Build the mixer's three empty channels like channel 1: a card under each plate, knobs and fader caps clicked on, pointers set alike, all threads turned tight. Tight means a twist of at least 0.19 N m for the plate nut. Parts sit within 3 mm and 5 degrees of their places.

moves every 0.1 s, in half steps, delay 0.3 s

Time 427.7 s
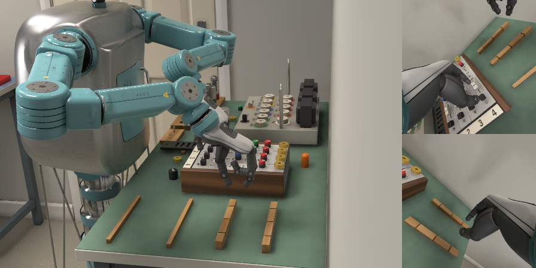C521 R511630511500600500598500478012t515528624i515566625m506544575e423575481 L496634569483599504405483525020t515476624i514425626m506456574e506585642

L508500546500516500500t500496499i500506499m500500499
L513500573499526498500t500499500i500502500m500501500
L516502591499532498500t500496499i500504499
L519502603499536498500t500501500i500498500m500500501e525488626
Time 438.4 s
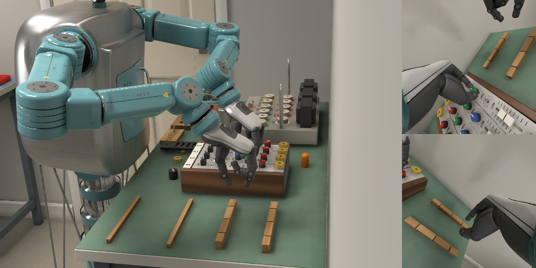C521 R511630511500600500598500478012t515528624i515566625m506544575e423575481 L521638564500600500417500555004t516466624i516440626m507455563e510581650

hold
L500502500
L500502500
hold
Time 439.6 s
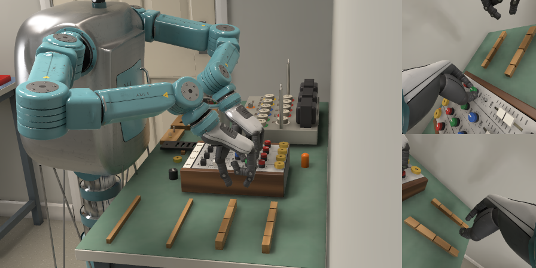C521 R511630511500600500598500478012t515528624i515566625m506544575e423575481 L521641564500600500418500557004t516466624i516440626m507455563e510583651

Lt500501500i500499500
Lt500502500i500498500
Lt500502500i500498500
Lt501503500i500497500
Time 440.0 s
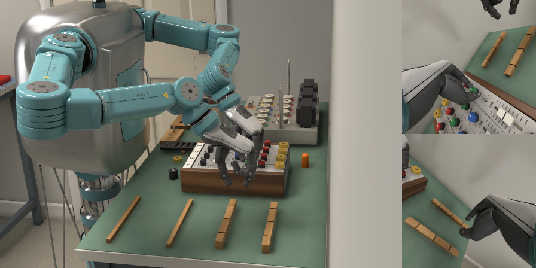C521 R511630511500600500598500478012t515528624i515566625m506544575e423575481 L521641564500600500418500558005t516467624i515439626m507455563e510583651

Lt500502500i500496500m500500502
Li500497500
Lm500501507
Lt499501501m500500506
Lm500500503
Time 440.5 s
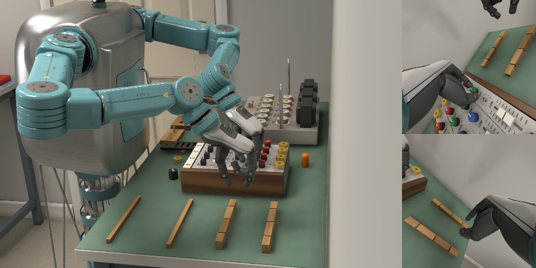C521 R511630511500600500598500478012t515528624i515566625m506544575e423575481 L521641564500600500418500557010t516471624i515435626m507455563e510583651

Lm499500502
Li500501500m499500502
hold
L500496500m500500502
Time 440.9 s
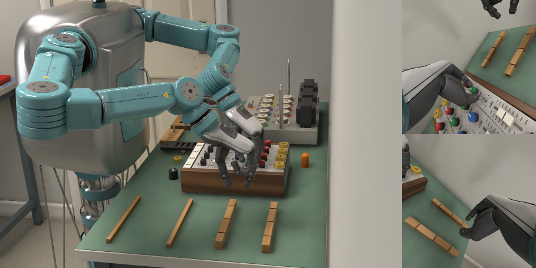C521 R511630511500600500598500478012t515528624i515566625m506544575e423575481 L521641564500600500418500557012t515472625i516434626m506456570e510583651

L500482500m500500502
L498466501503500501500m500500502
L493468505506500508500m500500502
L490482506511500515500
L489494509512500519500
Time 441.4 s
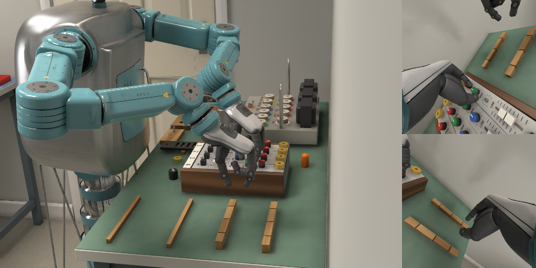C521 R511630511500600500598500478012t515528624i515566625m506544575e423575481 L521639564500600500418500557012t515472625i516434626m506456572e510582651

L489500509512500519500
L493504505509500511500
L498506501
L500508500
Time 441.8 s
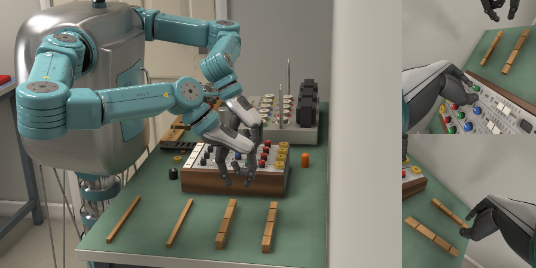C521 R511630511500600500598500478012t515528624i515566625m506544575e423575481 L518635566489599507419487557012t515472625i516434626m506456574e511579650

L501510502
L500512500
L500512500
L498514501
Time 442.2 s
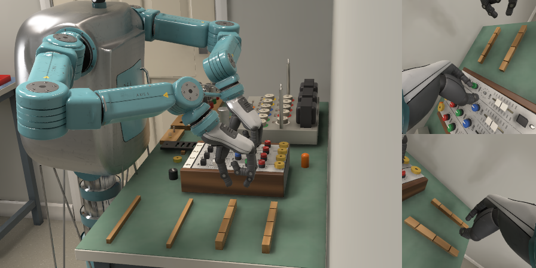C521 R511630511500600500598500478012t515528624i515566625m506544575e423575481 L517636566486598510419483557012t515472625i516434626m506456574e510579649

L498518501i499498500
L496524502e499504503
L494528502
L495532504i499495502
